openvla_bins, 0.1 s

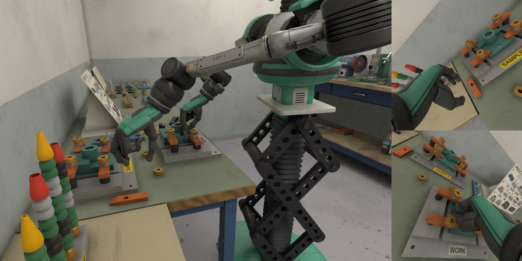R -16 -1 895, 0 94 33, -100 2 -7, 0, tips 15 58 115, 24 57 125, 3 47 121, -10 43 56, -22 42 51. L -141 65 579, 1 94 33, 97 -8 21, 38, tips 15 -20 124, 24 -73 125, 6 -73 125, -10 -40 66, -22 -39 59. Base. Camera 381, -1 -94 -33

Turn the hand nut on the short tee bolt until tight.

128 128 128 128 128 128 0 127 118 133 129 135 130 128 134 130 128 128 130 128 128 130 128 128 128 128 128 128 101 128 128 128 128 128 128 128 128 128 128 128 128 128 128 128 128 128 128
